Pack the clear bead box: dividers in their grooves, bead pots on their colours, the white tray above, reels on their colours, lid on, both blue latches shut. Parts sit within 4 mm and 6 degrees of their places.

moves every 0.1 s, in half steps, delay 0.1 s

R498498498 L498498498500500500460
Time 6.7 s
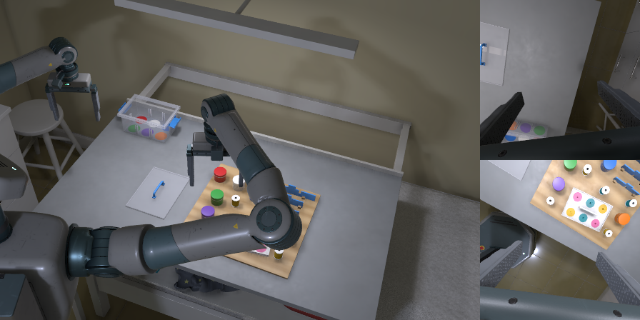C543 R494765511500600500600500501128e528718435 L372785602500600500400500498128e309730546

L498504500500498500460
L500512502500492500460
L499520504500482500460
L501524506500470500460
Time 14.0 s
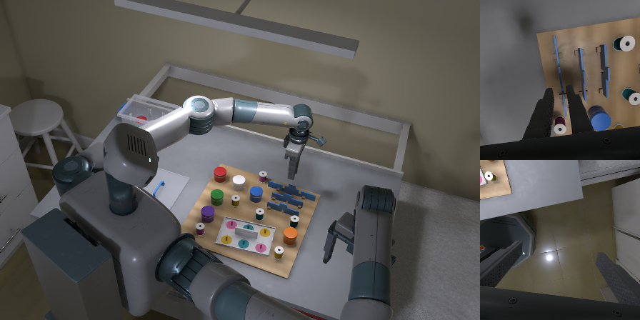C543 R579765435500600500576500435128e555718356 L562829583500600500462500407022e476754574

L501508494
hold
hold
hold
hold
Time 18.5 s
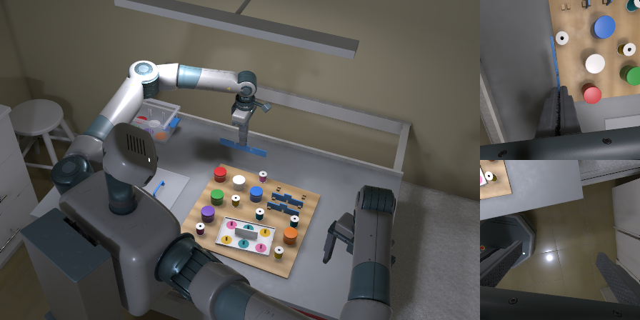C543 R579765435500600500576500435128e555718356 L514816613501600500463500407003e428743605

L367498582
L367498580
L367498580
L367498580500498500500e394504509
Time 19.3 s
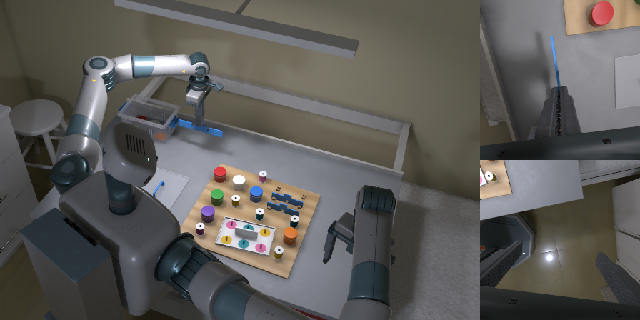C543 R579765435500600500576500435128e555718356 L473816639501600500464500407003e391745611

L367498582500498502500
L367498580
L367498580
L367498580
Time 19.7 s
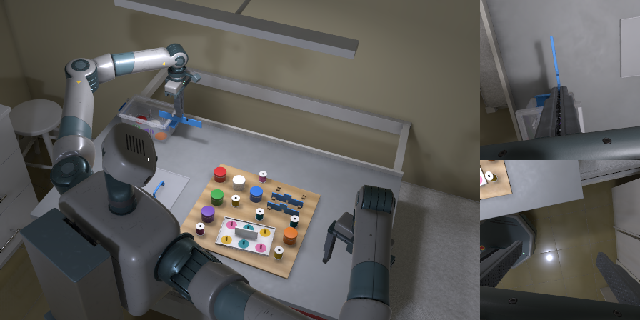C543 R579765435500600500576500435128e555718356 L452816652501600499465500406003e378747610

L369498580e447506488
L378498574e457504490
L394498566e469502492
L418498549
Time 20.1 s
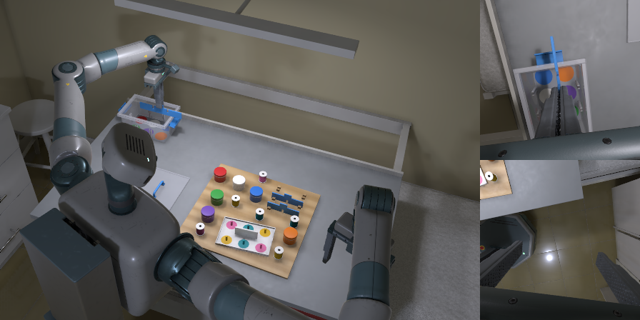C543 R579765435500600500576500435128e555718356 L432816665501600499465499406003e368748608

L443498534
L467498518
hold
hold
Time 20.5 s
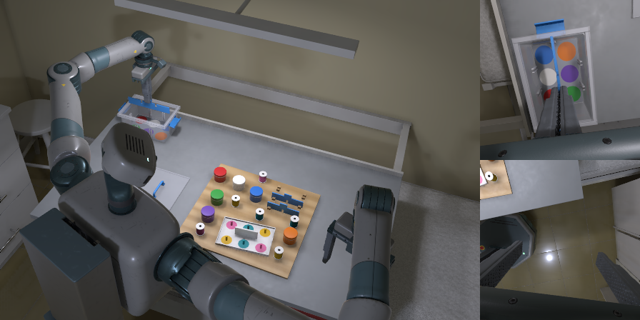C543 R579765436500600500576500435128e555718356 L421817672500600499465499406003e365749607

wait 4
L500498498
L502498498
hold
hold
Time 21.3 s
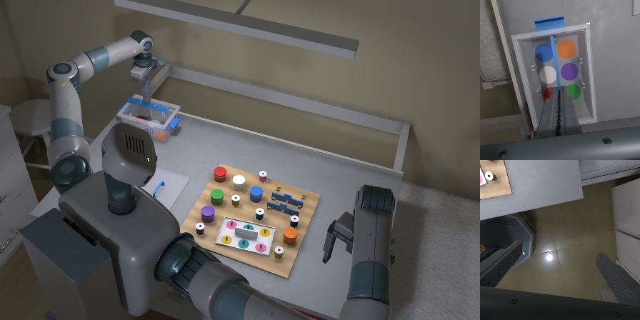C543 R579765435500600500576500435128e555718356 L420817672500600499465500406003e365749607

hold
hold
L500506498
L500518498502498498500
L500538498
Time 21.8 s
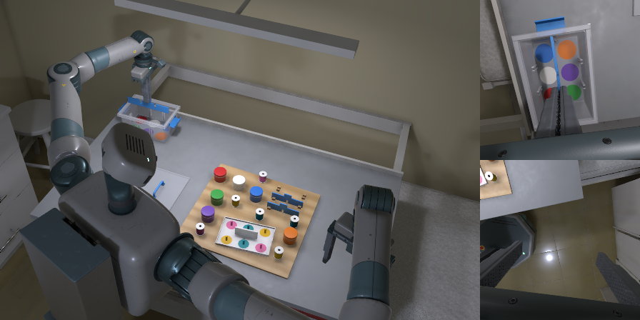C543 R579765435500600500576500435128e555718356 L421817672500600499465500406003e365749607

L498554500
L498560500500500500500
L498556500
L498542498
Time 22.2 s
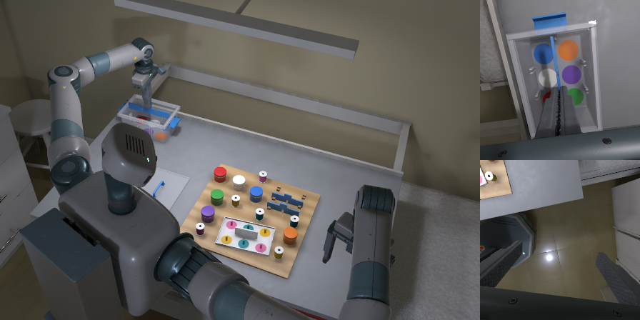C543 R579765435500600500576500435128e555718356 L421825672501600500466500406003e365752607

L500528498
L498514498
L498506498
hold
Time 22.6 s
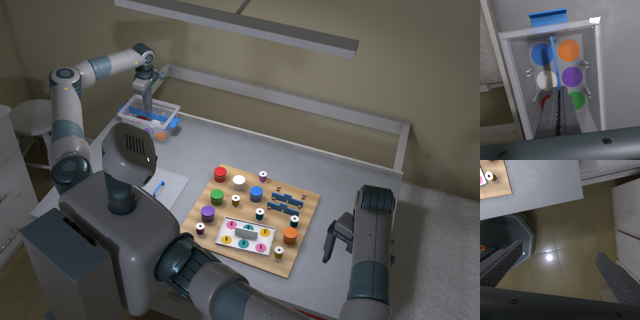C543 R579765435500600500576500435128e555718356 L421830672500600500466500406003e365754608

hold
hold
L500498498
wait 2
L500504498
L500510500
L500520500
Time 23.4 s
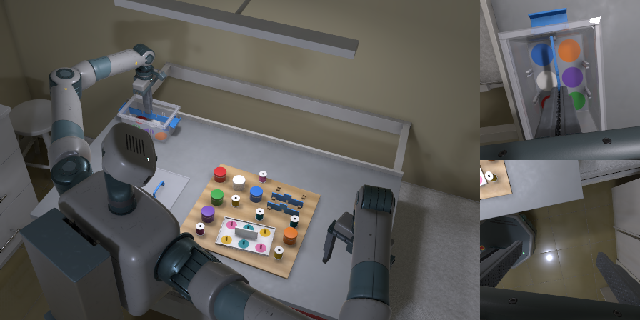C543 R579765435500600500576500435128e555718356 L421831672500600500466500406003e365754608

L500530500
L498538498
L498542498
L498542498500500500500
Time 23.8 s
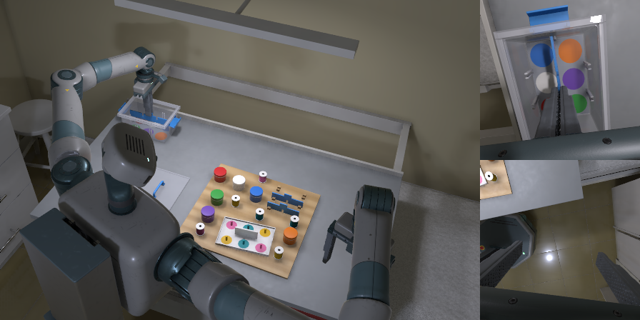C543 R579765435500600500576500435128e555718356 L421835672500600500466500406003e366756608

L498540498
L498536498
L500528498
L498518498
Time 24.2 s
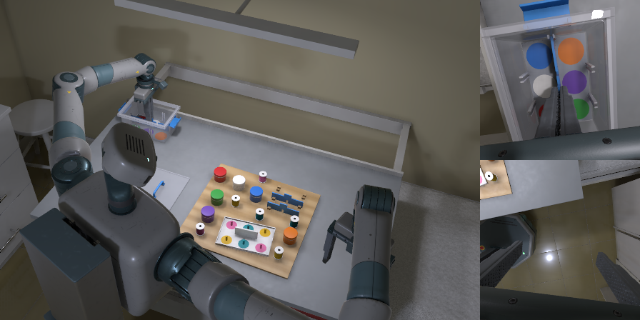C543 R579765436500600500576500435128e555718356 L421842672500600500466500406003e366759608

hold
hold
hold
hold
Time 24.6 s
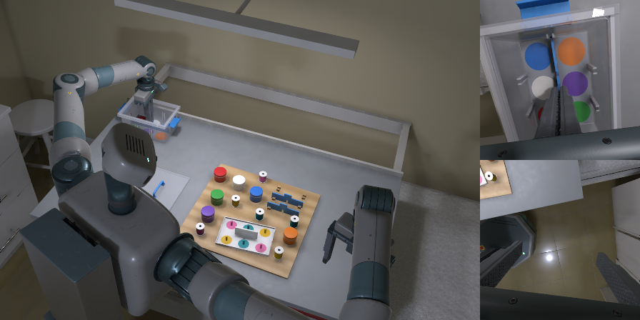C543 R579765435500600500576500435128e555718356 L421844672500600500466500406003e366760608

L500502500500500500513
hold
hold
L498498498
L498490498
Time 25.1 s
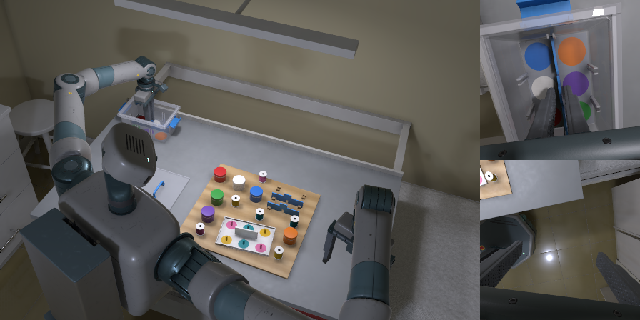C543 R579765436500600500576500435128e555718356 L421844672500600500466500406016e367760608

L498476498
L503450494e502474500
L510420489
L526406473
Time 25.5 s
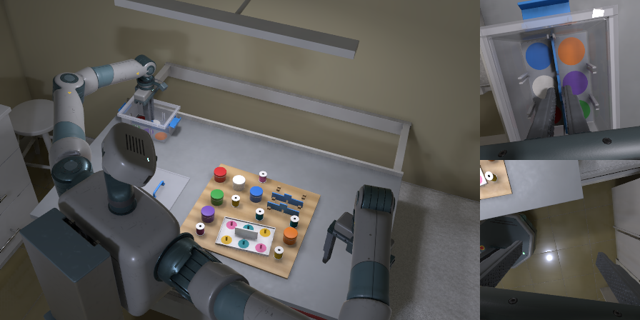C543 R579765436500600500576500435128e555718356 L421842672500600500466500406016e366759608

L549406454
L572428435500500500506
L590454420
L602478409498502500500
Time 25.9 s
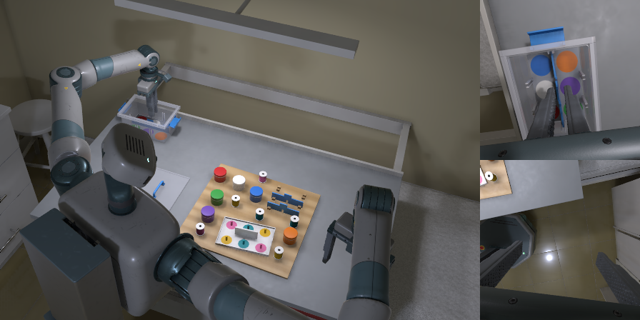C543 R579765435500600500576500435128e555718356 L427828667500600500466500406022e366753608

L609494402
L611500401e553490512
L611504401e557488510
L611504401
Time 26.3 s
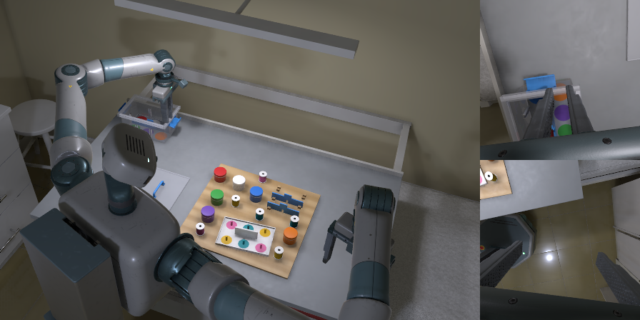C543 R579765435500600500576500435128e555718356 L444826653500600500465500406022e371751609

L609504400500502500500
L609502402
L609502402
L611504403
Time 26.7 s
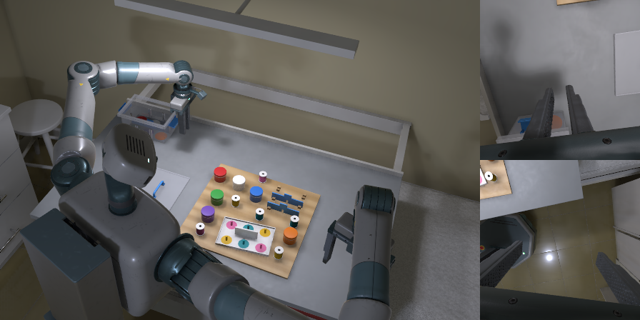C543 R579765435500600500576500435128e555718356 L462826637500600500464500407022e381749611

L611504401e594496503
L611504401e603492498
L609504400
L609504402
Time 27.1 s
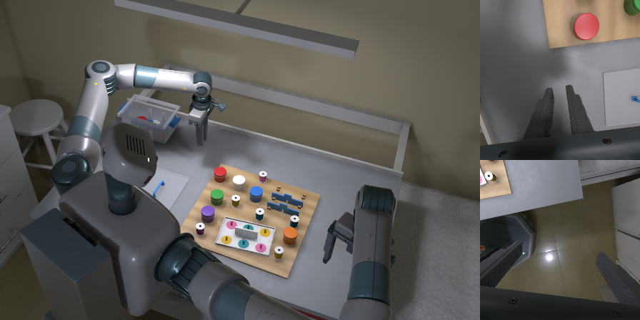C543 R579765435500600500576500435128e555718356 L480827622500600500464500407022e396748612

L611504403498502498500
L611504403
L609504402
L609504402500502500500
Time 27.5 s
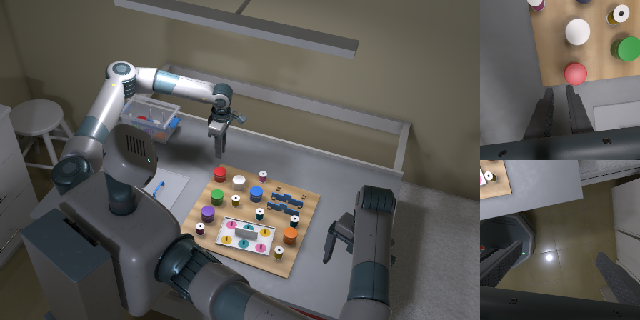C543 R579765435500600500576500435128e555718356 L498828607500600500464500407022e413748610

L609504402e622500463
L609504400e621500457
L609504402e620502450
L609504402e619508444
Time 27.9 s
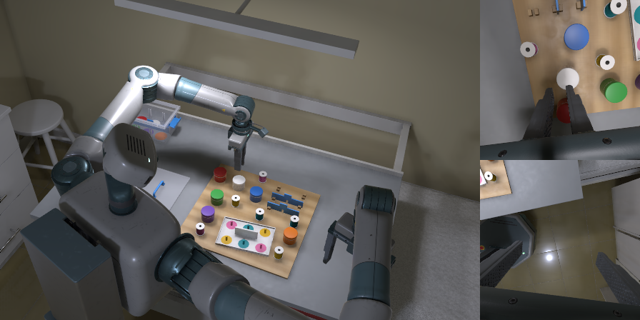C543 R579765435500600500576500435128e555718356 L516829592499600500463500407022e432748605

L609502402500502498500e618510438
L609502402e615510431
L609502402e616514424
L604504408e608514420
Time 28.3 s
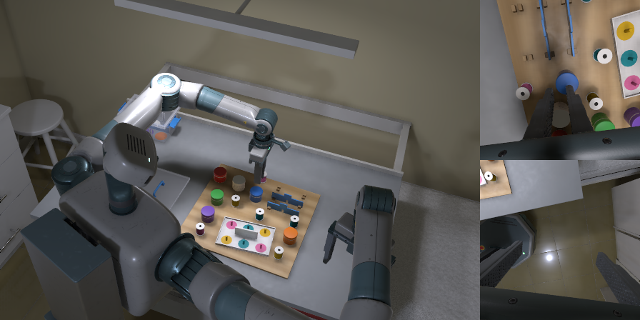C543 R579765435500600500576500435128e555718356 L533830577499600500462500407022e451749596

L595502414e598514421
L574502432e578512432
L554500449e554510449
L533500470e537508465
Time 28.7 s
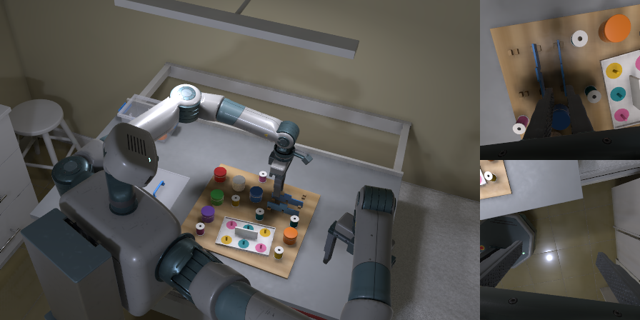C543 R579766435500600500576500435128e555718356 L549831563499600500462499408022e467751584

L516498484
hold
hold
hold
